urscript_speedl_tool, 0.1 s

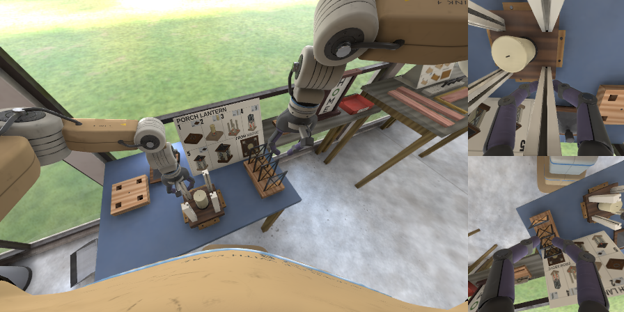R 150 364 289, 0 100 0, -100 0 3, 19, tips 0 -18 146, 0 18 146. L -203 593 271, 1 100 1, -90 2 -43, 16, tips 0 16 146, 0 -16 147. Base. Camera 709, 0 80 60, 100 0 0

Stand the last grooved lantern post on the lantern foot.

speedl(in_tool([0.001, -0.004, 0.000, 0.00, 0.00, 0.00]), a=5) # right
rq_move(215) # right
set_thumb([0.000, 0.000, 0.000]) # right
set_index([0.000, 0.000, 0.000]) # right
speedl(in_tool([0.003, 0.002, 0.019, 0.00, 0.00, 0.00]), a=5) # left
rq_move(254) # left
set_thumb([0.000, -0.015, -0.010]) # left
set_index([0.000, 0.025, -0.015]) # left
set_base([0.000, 0.000, 0.00])
